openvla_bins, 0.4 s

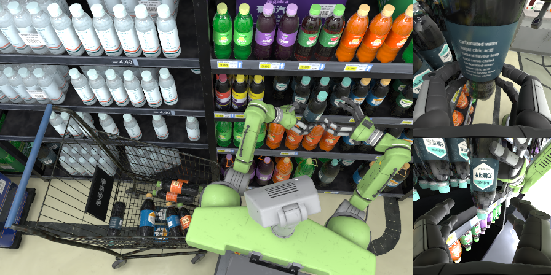R 471 -94 1321, -74 -57 35, -67 67 -33, 101, tips 18 -58 147, 18 59 147, -18 58 147, -18 -59 147. L 416 -71 1445, 91 10 40, 11 87 -47, 52, tips 18 32 146, 18 -36 146, -18 -38 146, -18 34 146. Base. Camera 2432, -5 -46 -88

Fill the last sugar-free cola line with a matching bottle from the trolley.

111 112 133 125 116 127 161 128 138 128 128 119 128 128 118 128 128 137 128 128 128 128 128 128 128 76 128 128 128 128 128 128 128 128 128 128 128 128 128 128 128
